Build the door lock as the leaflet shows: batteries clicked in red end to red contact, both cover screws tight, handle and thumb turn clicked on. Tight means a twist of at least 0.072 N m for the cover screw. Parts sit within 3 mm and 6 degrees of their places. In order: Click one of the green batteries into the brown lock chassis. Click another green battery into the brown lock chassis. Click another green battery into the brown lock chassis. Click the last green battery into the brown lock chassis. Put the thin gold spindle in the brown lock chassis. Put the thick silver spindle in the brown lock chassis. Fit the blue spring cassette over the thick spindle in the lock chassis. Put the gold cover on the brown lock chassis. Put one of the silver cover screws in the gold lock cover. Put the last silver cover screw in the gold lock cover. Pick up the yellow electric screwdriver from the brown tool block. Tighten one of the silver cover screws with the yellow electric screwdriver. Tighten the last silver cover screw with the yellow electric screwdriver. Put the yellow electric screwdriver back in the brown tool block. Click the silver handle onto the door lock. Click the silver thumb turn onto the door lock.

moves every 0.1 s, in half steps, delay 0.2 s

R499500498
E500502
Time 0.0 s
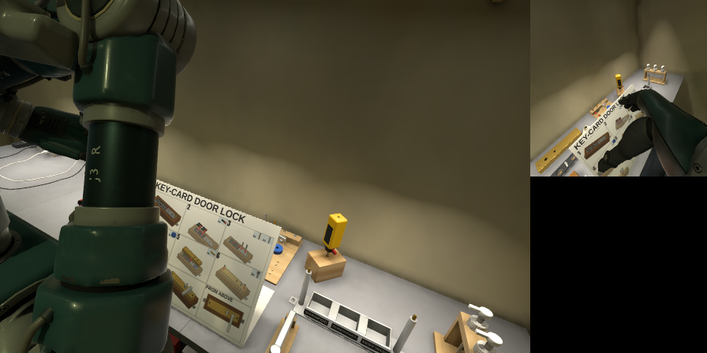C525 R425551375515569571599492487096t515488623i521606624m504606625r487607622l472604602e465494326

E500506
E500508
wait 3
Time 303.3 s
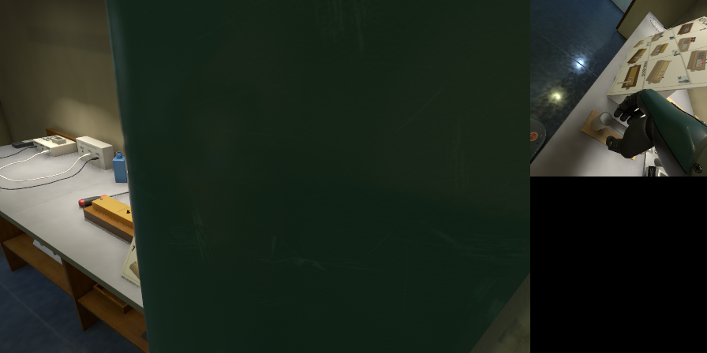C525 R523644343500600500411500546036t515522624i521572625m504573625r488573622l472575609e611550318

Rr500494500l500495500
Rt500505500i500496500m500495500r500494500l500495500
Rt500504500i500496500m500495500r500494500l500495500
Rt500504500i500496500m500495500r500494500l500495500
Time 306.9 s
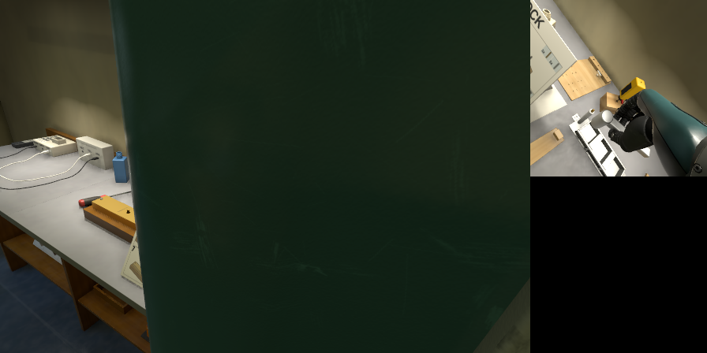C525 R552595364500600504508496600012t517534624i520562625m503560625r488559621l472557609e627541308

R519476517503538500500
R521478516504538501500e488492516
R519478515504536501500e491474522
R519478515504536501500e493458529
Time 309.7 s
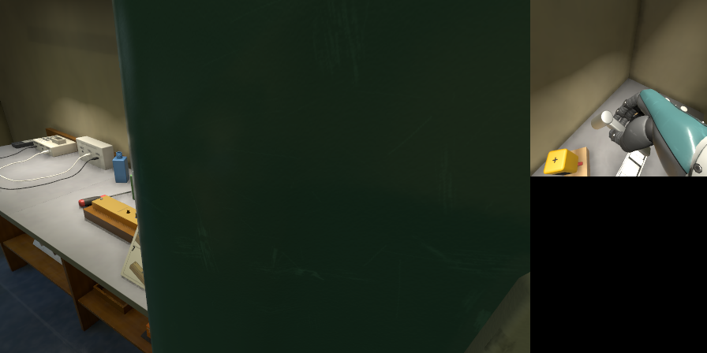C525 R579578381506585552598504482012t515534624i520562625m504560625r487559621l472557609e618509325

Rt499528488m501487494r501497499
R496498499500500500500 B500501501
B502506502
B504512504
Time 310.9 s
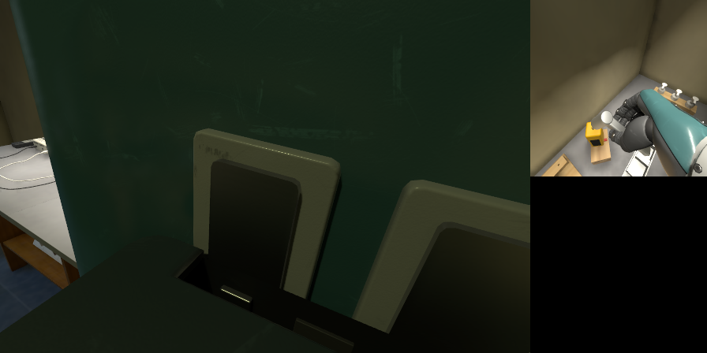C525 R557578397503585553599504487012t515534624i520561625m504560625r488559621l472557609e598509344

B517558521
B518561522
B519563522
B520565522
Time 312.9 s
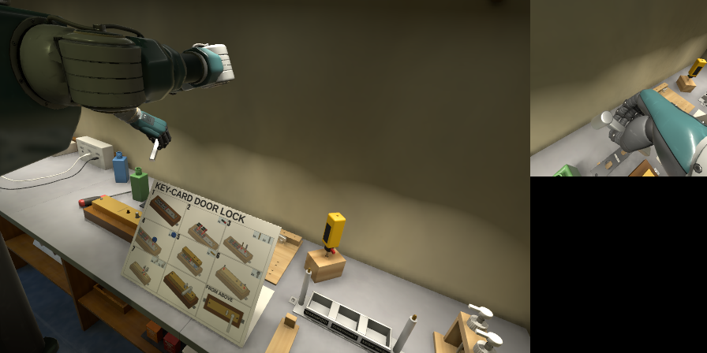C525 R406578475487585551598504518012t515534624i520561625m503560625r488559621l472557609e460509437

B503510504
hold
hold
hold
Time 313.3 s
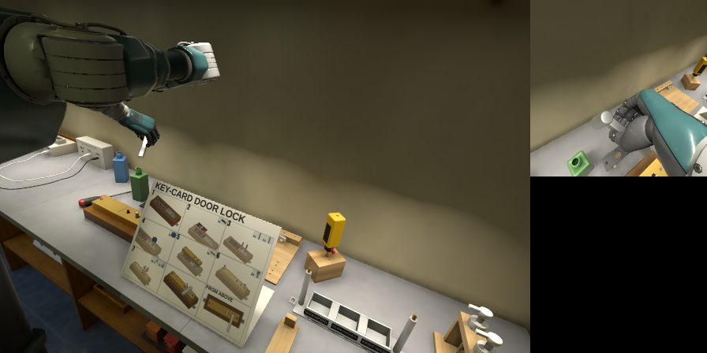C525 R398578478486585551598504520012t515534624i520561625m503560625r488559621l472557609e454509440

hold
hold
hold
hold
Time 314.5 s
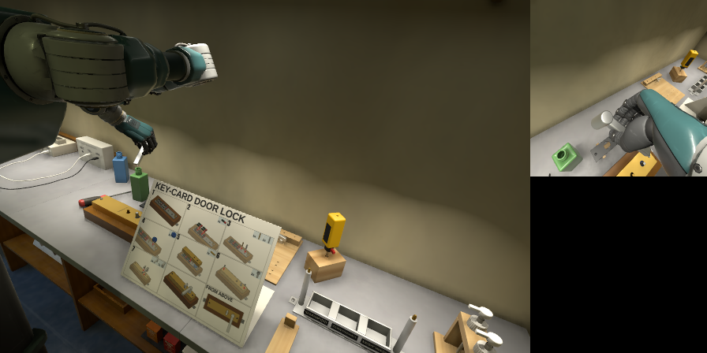C525 R399585469488590542599508510012t515534624i520561625m503560625r488559621l472557609e453510440

R500562428471526501500e491548500
R497566428471526501500
R495568431470526499500
R492570435472526498500
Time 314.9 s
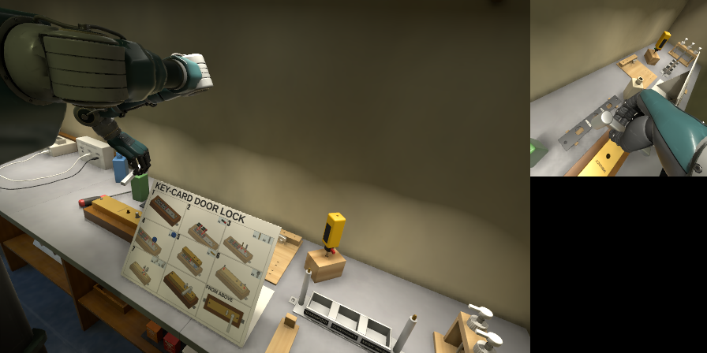C525 R399599453493597524599510489012t515534624i520561625m503560625r488559621l472557609e450517441

R489566443476524496500
R488560450479520497500
R490546462483516497500
R494530474490510498500
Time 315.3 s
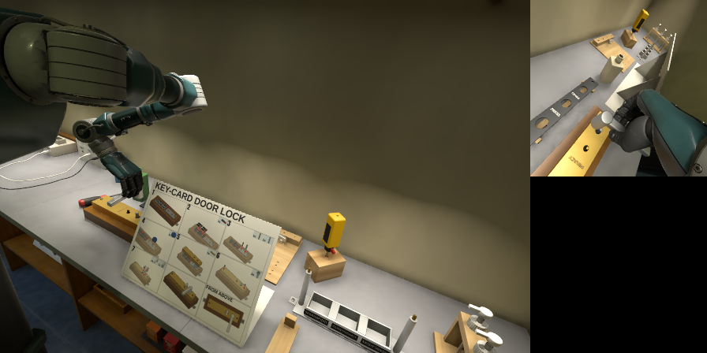C525 R398614439498600506595504469012t515534624i520561625m503560625r488559621l472557609e446530439

R496514487495506498500
hold
hold
hold
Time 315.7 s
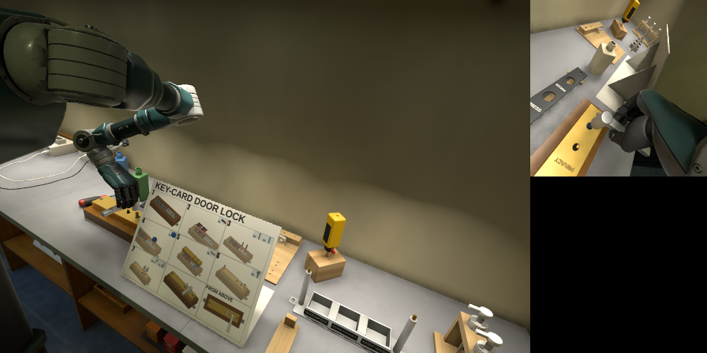C525 R397620434499600498593500462012t515534624i520561625m503560625r488559621l472557609e444537438

hold
hold
R499498498
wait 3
R497504499
R497508499499500498500t499527489m502486492
R498510496
R498510496498502496500
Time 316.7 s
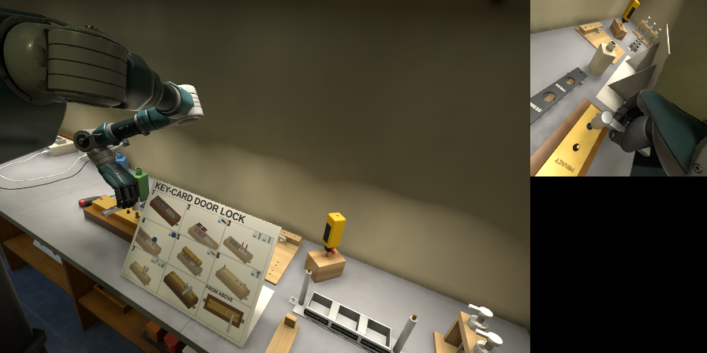C525 R397621435499600498593500462012t515534624i520561625m503560625r488559621l472557609e444537438

R499510498
R497510499t500529488i500485494m499487493
R496510497
R498510496
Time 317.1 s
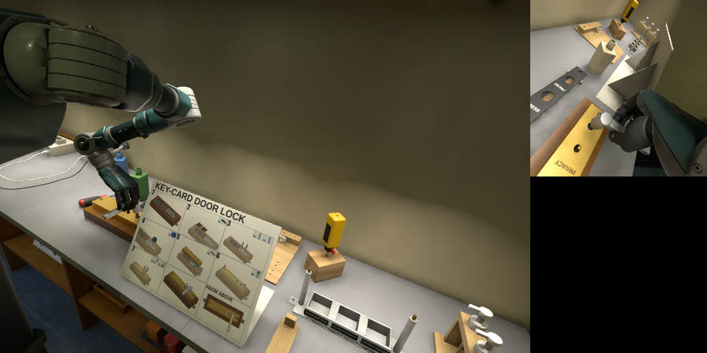C525 R398623435501600497592498461012t515532625i521560625m506559624r488559621l472557609e442539437

R499510498
R497510499
R497510499
R499508498
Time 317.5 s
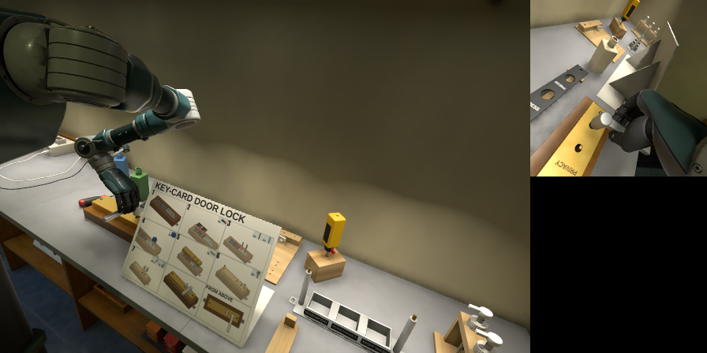C525 R398626435501600497592498461012t515533625i522560625m504559624r488559621l472557609e442541437

hold
hold
hold
R497500499
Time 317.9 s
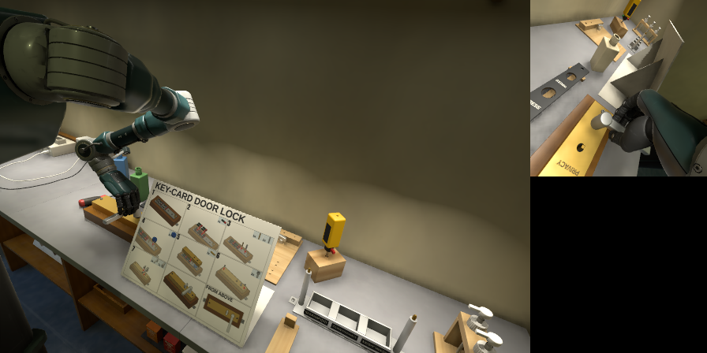C525 R397628435501600497592498461012t515533625i522560625m504559624r488559621l472557609e441542437

R497504499
R496508497497500499500
R498510496
R498508496
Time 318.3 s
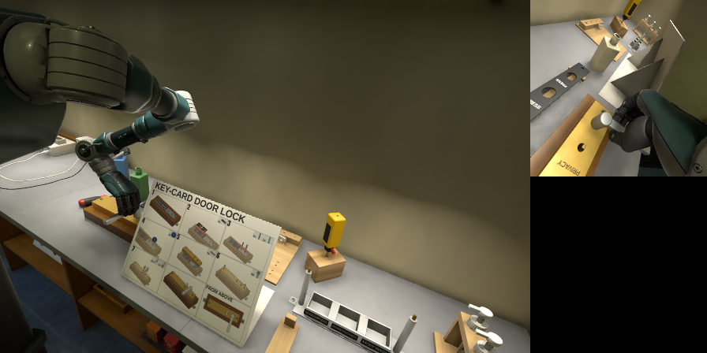C525 R397628435501600497592498461012t515533625i522560625m504559624r488559621l472557609e441542437

hold
hold
Rt501530487
R497498499
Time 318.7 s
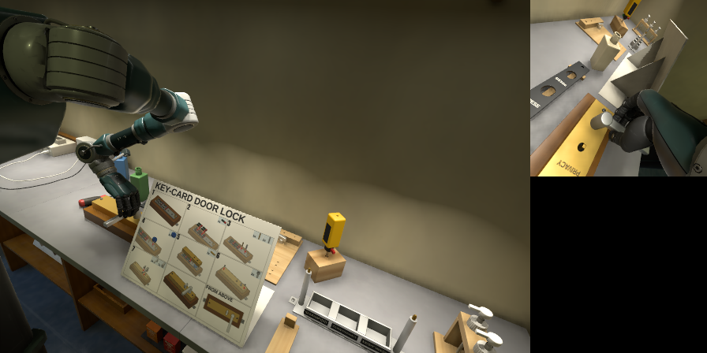C525 R397629435501600496592497461012t515533625i522560625m504559624r488559621l472557609e441543436

hold
hold
hold
hold
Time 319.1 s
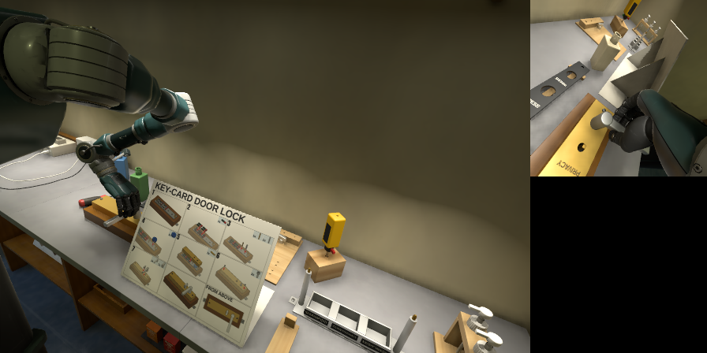C525 R397629435501600496592497461012t515533625i522560625m504559624r488559621l472557609e441543436

hold
hold
Rt502529488r500497499
hold
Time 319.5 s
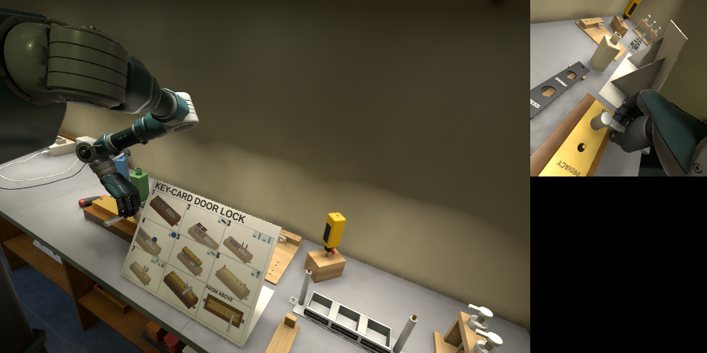C525 R398629435501600496592497461012t515533624i522560625m503560624r488560621l472557609e441543436

R496500497t501516495i499491497m501492497r500498499
Rt500502500i500499500m500499500r500499500
Rt500499500i500501500m500501500r500501500l500501500
Rt500499500i500501500r500502500l500502500
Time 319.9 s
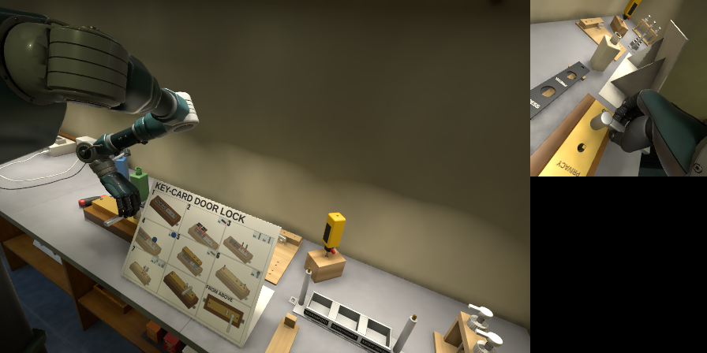C525 R398629435501600496592497461013t515533625i522561625m504560625r488560621l472557609e441543436

Rt500498499i500501499m500501499r500502500l500503500
Rt500497499i500502499m500502499r500502500l500503500
Rt500492500i500508500m500508500r500507500l501509500
Rt500492500i499510500m500510500r500508500l501510500
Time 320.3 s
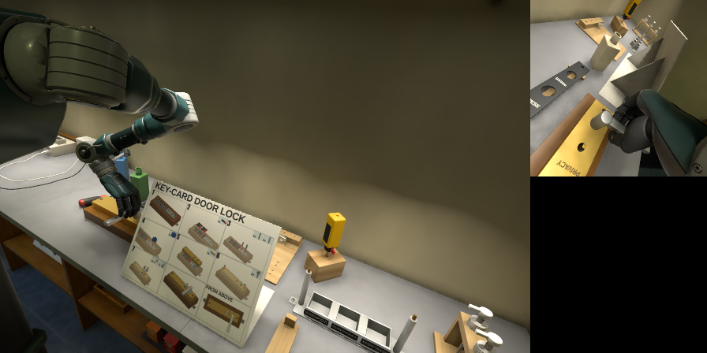C525 R397629435501600496592497461017t515531624i522563625m504563625r487562622l472560609e441543436

Rt500495500i499506500m500506500l500509500
Ri499500500m500501500l500506500
R499494498
R499480498502500499500
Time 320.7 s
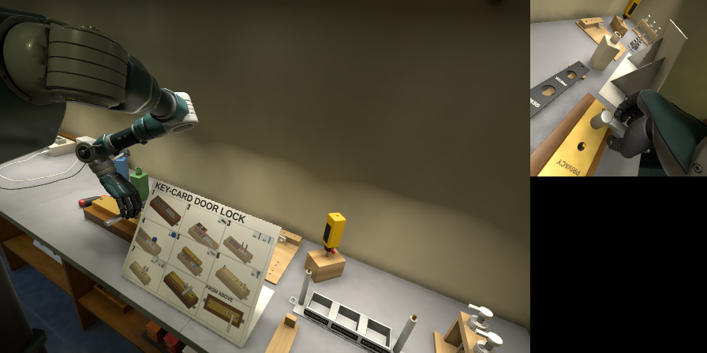C525 R397629435501600496592497461033t515523624i521572625m504571625r487571622l472571609e440543436

R499472498
R497472499
R497480499
R497490499
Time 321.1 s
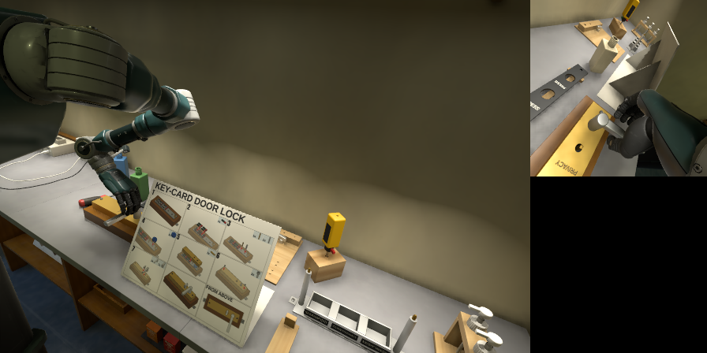C525 R397625434502600497592497461032t515523624i521570625m504570625r487571622l473573609e441541437

hold
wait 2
Rt500497501i500505502m501497499
Rt500487502i499516502m501484489r500490495l501495499
Rt500476501i496523501m501477472r501476479l504478490
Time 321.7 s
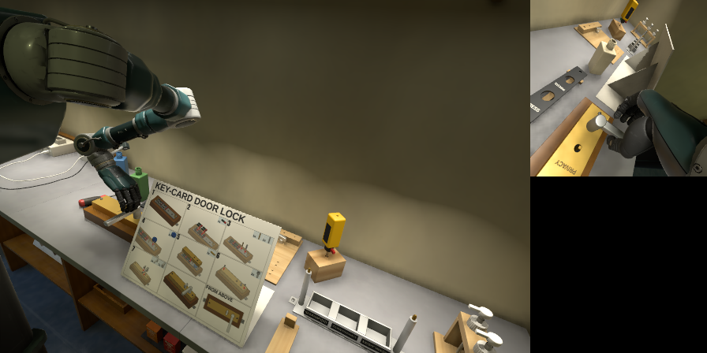C525 R397623435502600497592497461032t515523624i521570625m504570625r487571622l473573609e442539437

Rt500471498i495528497m502478457r502471459l507467472
Rt500477497i496520496r503482455l505474456
Rm501497480r501494472l502490463
Rl500499483
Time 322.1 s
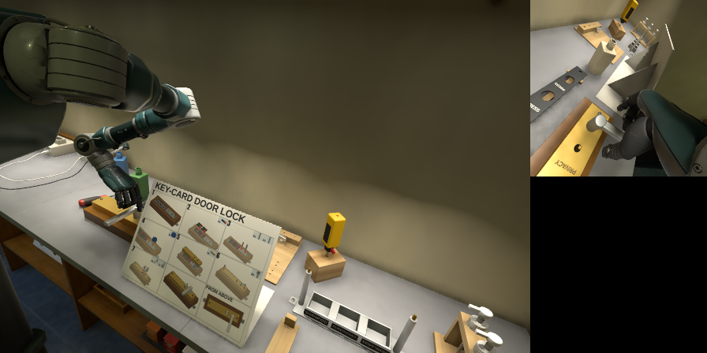C525 R397623435502600497592497461055t515500626i517595627m505546595r489545598l477549597e442539437

Rm500501496r500500498l500502495
Rr500500498l500500498
Rr500500498
Rr500500498l500500499
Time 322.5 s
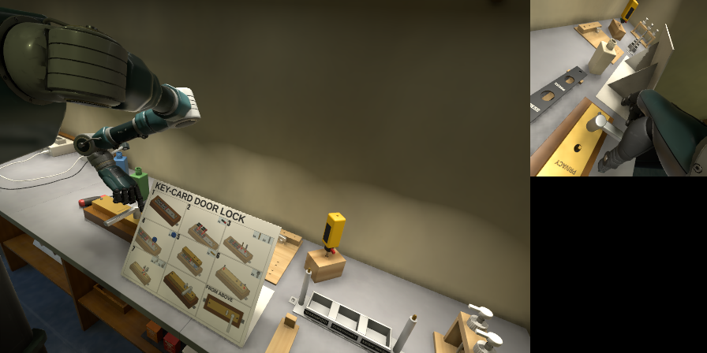C525 R397623435502600497592497461072t515487623i515606623m506544574r490540569l479539560e442539437

Rr500500498
hold
hold
Rr500501499
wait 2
R513492512502502499500t500503501i500491502
R530484530504502498500t500508502i500485502
R547476546505504497500t500511501i500483501
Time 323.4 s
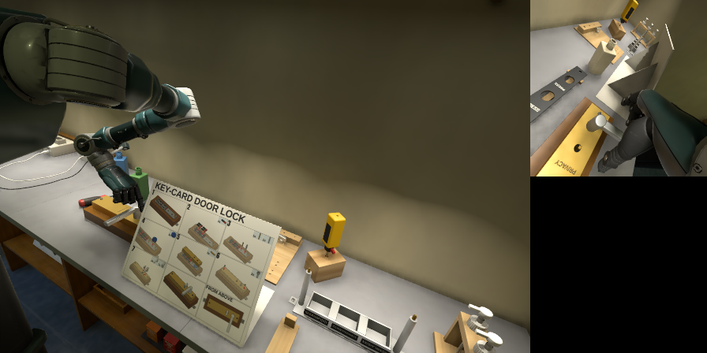C525 R398623436502600497592497461071t515488623i515604624m506544574r490540566l479539560e443539438

R559472556505504497500t500512500i500487500
R564468562505504497500t500510500i500488500
R565466564506506495500t500511500i500494500
R566464565506506495500t500513500i500495500
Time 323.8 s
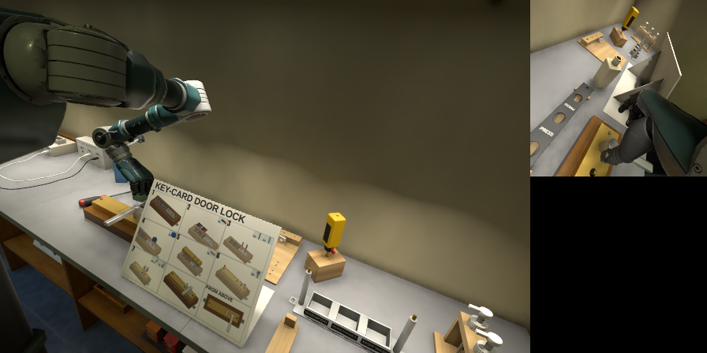C525 R409618446503600500591497459049t515501624i515586625m506544574r490540566l479539560e450534438

R569464562506506495500t500511500i500496500
R575468556506506495500t500501500i500495500r500500499
R581470547508504494500t501510499i501484498m500500497r500500497l500500498
R589474530508506494500t500502500i500499500m500499500r500499500l501500500
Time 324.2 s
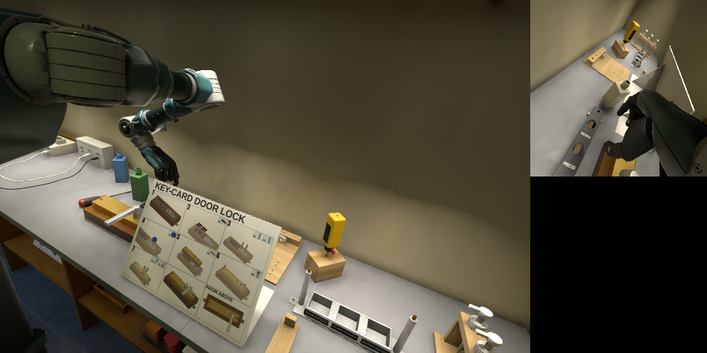C525 R424610460507600504589496454032t515514624i515578625m506544574r490540566l479539560e459526437

R594478514508506494500t500509499i500494499m500500499r500500499l500500499
R597484497508506494500t500498500i499507501m500500502r500500501l500500501
R596490481507506496500t500498500
R594494469507504496500m500500501r500500501
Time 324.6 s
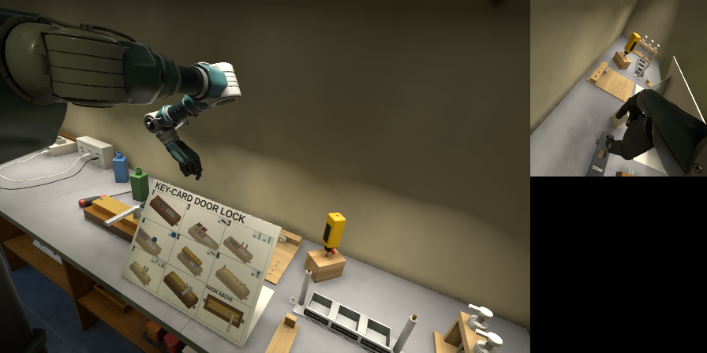C525 R448605466511599510586495450022t515520624i515571625m506543573r490540565l478539559e474519431

R594498460506504495500i500502500
R593498458506506495500
R593498458506506495500
R590500457506506495500
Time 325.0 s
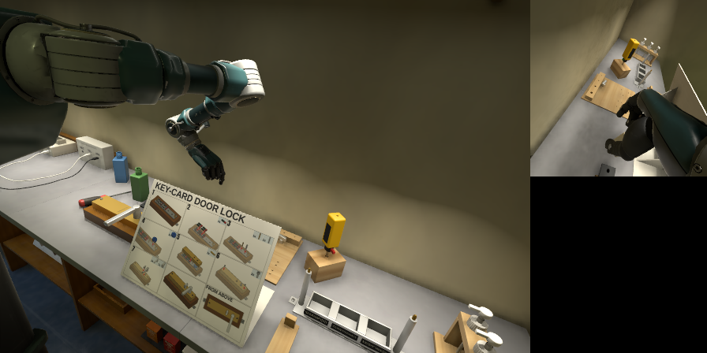C525 R469605459514598515584496446028t515517624i515576625m506543574r490540566l478539560e490516420

R592500456504504496500e554484437
R591498459505504497500e551490432
R591498459507506496500e552504420
R592500456507506496500e547512416
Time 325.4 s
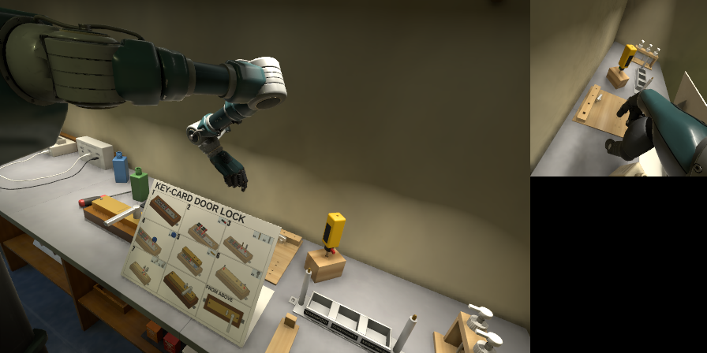C525 R487605452517597518582496444028t515517624i515577625m506543574r490540566l478539560e499514409

R592502456506506495500e541510417
R590506457506506495500e534510420
R589516458509504496500
R581536462509506496500
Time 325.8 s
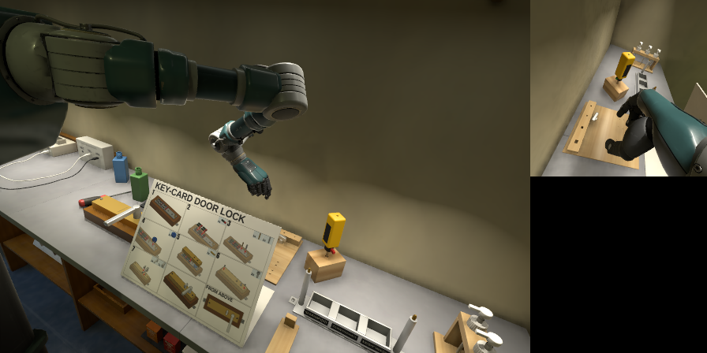C525 R508605443521595522580497440028t515517624i515577625m506543574r490540566l478539560e509515392

R567556469509506496500
R541578479509506496500
R519590488509506496500e486544530
R504588494507504496500
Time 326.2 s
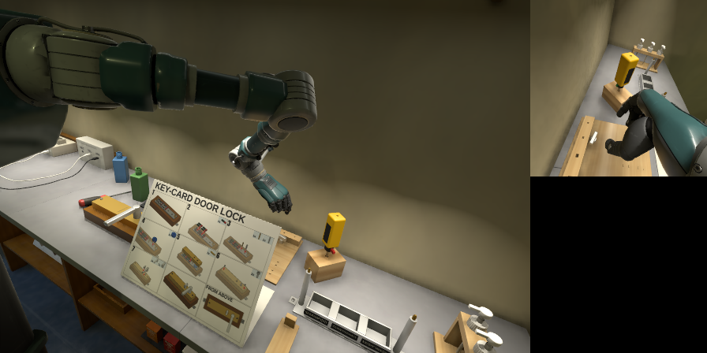C525 R525615436524593527577499436028t515517624i515577625m506543574r490540566l478539560e513518381

R497578495505502497500
R496558497505502497500
R496540497504502498500
R496518497
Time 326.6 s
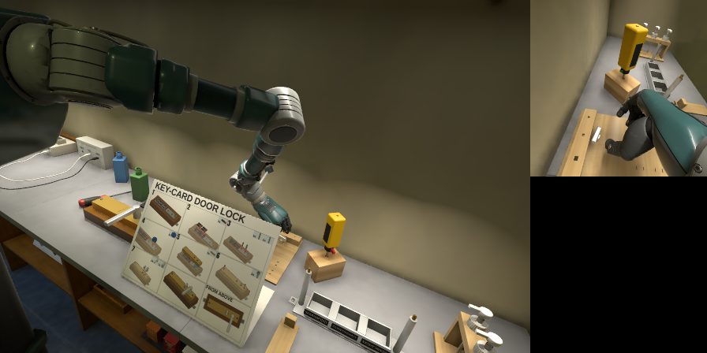C525 R527634436527591531575500434028t515517624i515577625m506543574r490540566l478539560e509527388

hold
hold
hold
R505512511500498500500
R513526522499494498500
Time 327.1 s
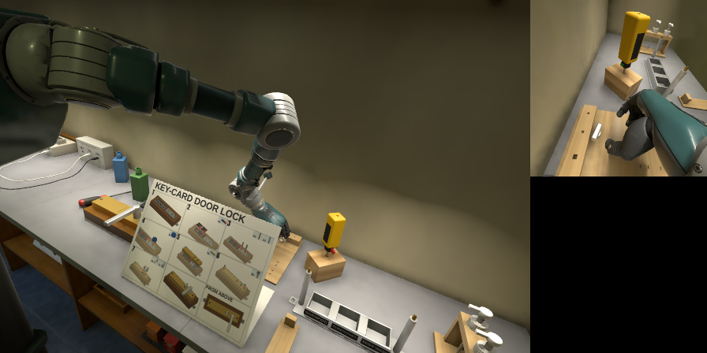C525 R527638436528591532574501433028t515517624i515577625m506543574r490540566l478539560e507530391

R514534529499494498500
R514536524500494500500
R511532517
R506522508
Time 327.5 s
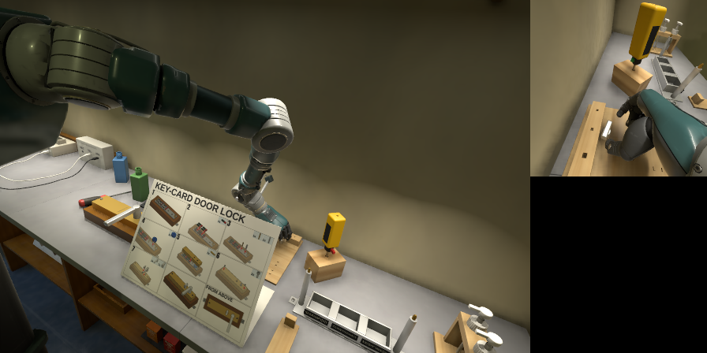C525 R530644441527591532577500436028t515517624i515577625m506543574r490540566l478539560e505534395

R502510504
hold
hold
Rt500503500i500497500
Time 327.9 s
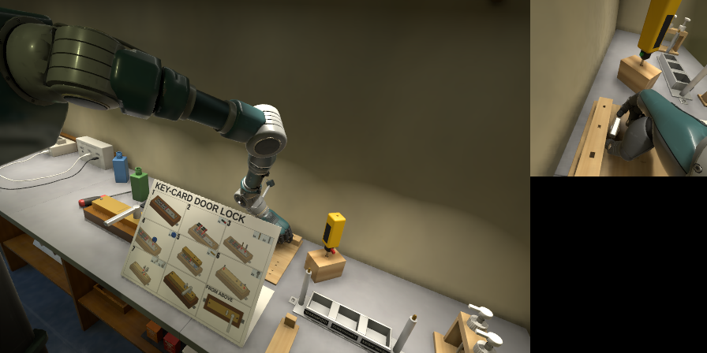C525 R531649443527591533577500437028t515517624i515577625m506543574r490540566l478539560e501538397

Rt500505500i500495500
Rt500505500i500495500
Rt500504500i500495500
Rt500504500i500495500
Ri500498500
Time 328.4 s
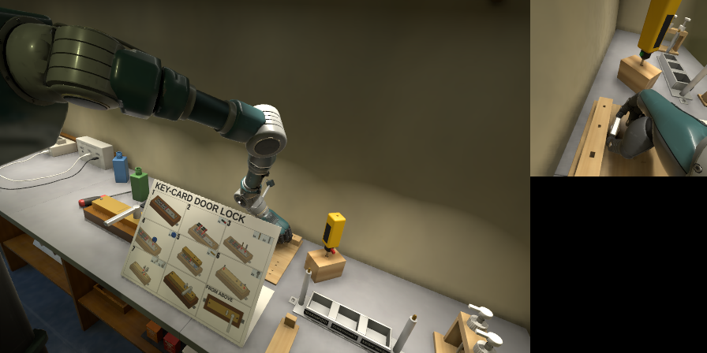C525 R531649443527591533577500436021t515521624i515572625m506543574r490540566l478539560e501538397

Ri500496499
Rt500509498i501490498m500500498r500500498l501500498
Rt501515496i502484496m500500497r500500497
Rt501516496i502483496m500500497r500500497l501500497
Rt501517496i502482495m500500497r500500497
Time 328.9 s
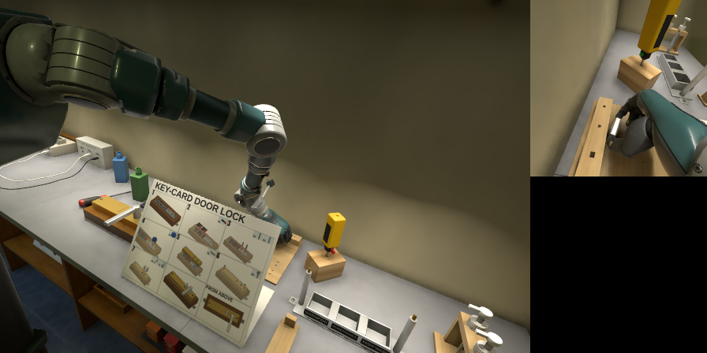C525 R531649443527591533577500436018t515523624i515570625m506543573r490540565l479539559e501538397

Rm500500497r500500497l501500497
Rm500500497r500500497
Rt502517496m500500497r500500497l500500498
Rm500500497r500501497l500500498
R496494497
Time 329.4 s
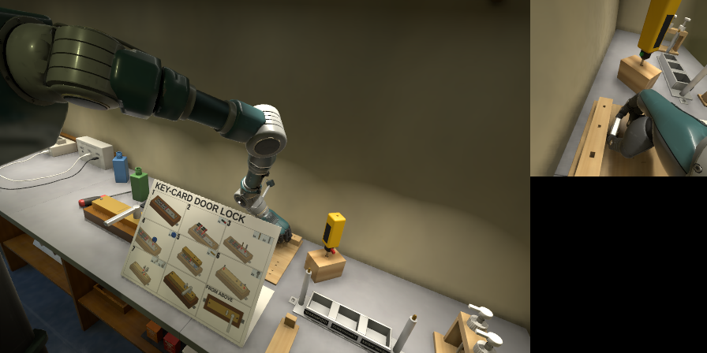C525 R531649443527591533577500436018t515524624i515569625m506543569r490540561l479539555e501538397

R496476497m500500497r500501498l500501498
R490456498500502500500
R471438501499510503500
R452426502499516503500m500501499r499501499l500501499
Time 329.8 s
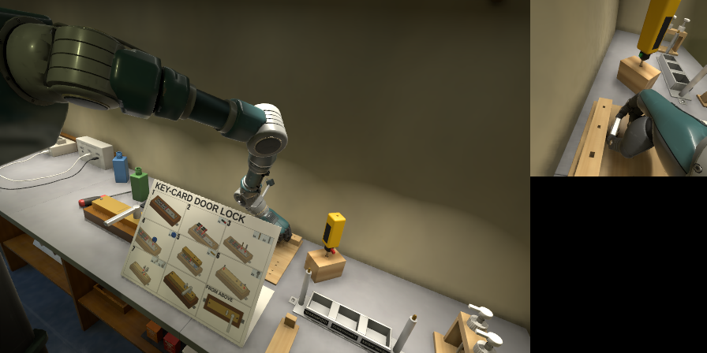C525 R531647443527591533577500437018t515524624i515569625m506543565r490541558l479539553e502537397

R438420502497518504500
R434420502497520504500e507466501
R432418503497520504500t501517496m500501499r500502499l500501499e504466504
R434418502497520504500e503472505
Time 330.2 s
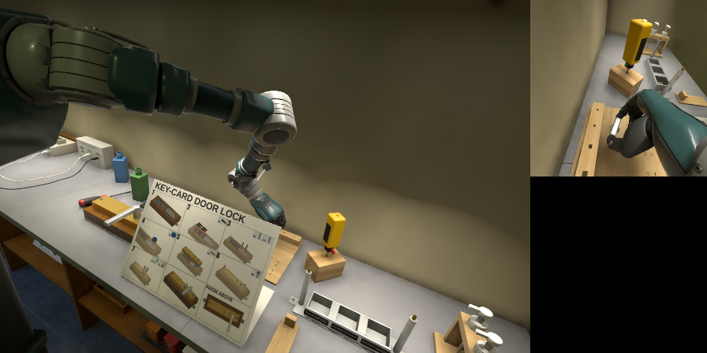C525 R522631443528592529571501429018t515524624i515569625m506544563r490541557l478541551e506529394

R434418502497520504500e501476506
R432418503497522504500e497476513
R429420502497522504500
R425424502497522504500
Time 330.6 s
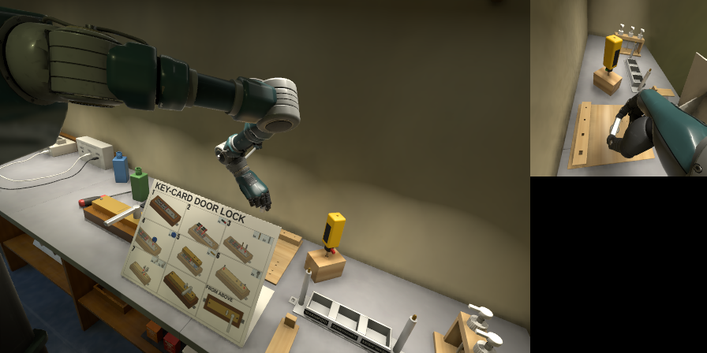C525 R508614443529593523560501420019t515524624i515569625m506545562r490543556l478542550e507522395

R417432503497522504500
R411440504496522502500e478480542
R403452503496522502500e465470560
R397464504498524501500e457466566
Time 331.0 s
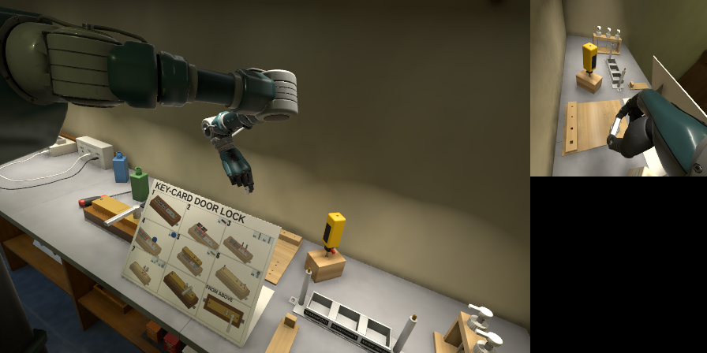C525 R493597444530594517546502411019t515524624i515569625m506545562r490543556l478542550e505518399

R394478503498524501500e451472567
R393488504498522501500e447486564
R392496503498522501500e444502559
R392500503498522501500e440500559
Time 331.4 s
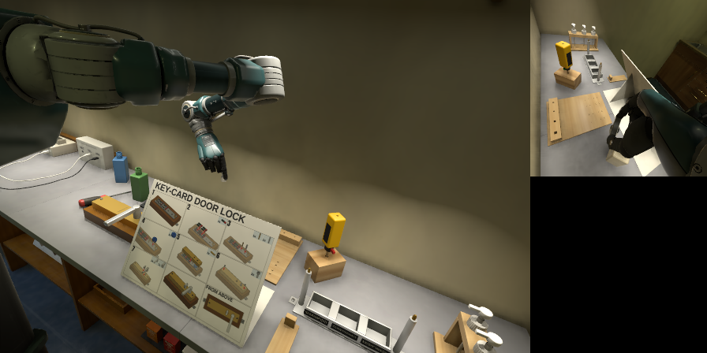C525 R472589444531594510531500405019t515524624i515569625m506545562r490543556l478542550e497512412

R394500502498520501500e436494556
R392498503498520501500e434502551
R392500503498520501500e436510546
R394500502500520500500
